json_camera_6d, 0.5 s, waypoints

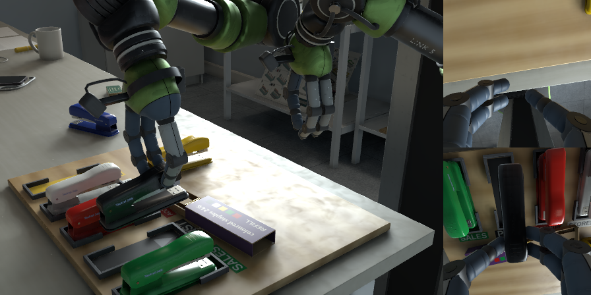R -82 31 675, 3 88 48, -59 -37 72, 20, tips 0 -20 145, 12 17 147, -12 16 146. L 134 -38 840, 0 92 40, -37 -37 85, 20, tips 0 19 145, 12 -18 147, -12 -18 147. Camera 1160, -1 -92 -40
{"right": {"position": [-0.082, 0.031, 0.675], "rotation": [-0.806, 0.309, -0.505, -0.591, -0.371, 0.716], "gripper": 0.020, "thumb": [0.000, -0.020, 0.145], "index": [0.012, 0.017, 0.147], "middle": [-0.012, 0.016, 0.146]}, "left": {"position": [0.134, -0.038, 0.840], "rotation": [-0.927, 0.153, -0.342, -0.375, -0.368, 0.851], "gripper": 0.020, "thumb": [0.000, 0.019, 0.145], "index": [0.012, -0.018, 0.147], "middle": [-0.012, -0.018, 0.147]}}

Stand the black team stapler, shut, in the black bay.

{"right": {"position": [-0.086, 0.062, 0.668], "rotation": [-0.777, 0.321, -0.542, -0.629, -0.352, 0.693], "gripper": 0.005, "thumb": [0.000, 0.001, 0.135], "index": [0.012, -0.002, 0.139], "middle": [-0.012, 0.000, 0.139]}, "left": {"position": [0.134, -0.038, 0.841], "rotation": [-0.927, 0.153, -0.342, -0.374, -0.369, 0.851], "gripper": 0.020, "thumb": [0.000, 0.019, 0.145], "index": [0.012, -0.018, 0.147], "middle": [-0.012, -0.018, 0.147]}}
